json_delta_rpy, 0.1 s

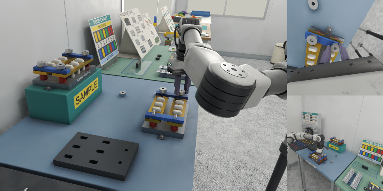R 571 -103 79, 0 0 -100, -87 -49 0, 27. Base. Camera 596 683 429, 13 -89 -44, -99 -16 4

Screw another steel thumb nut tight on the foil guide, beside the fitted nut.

{"arm": {"rotation": {"roll": 0.0, "pitch": 0.1, "yaw": -12.0}, "grip": 0.00}}
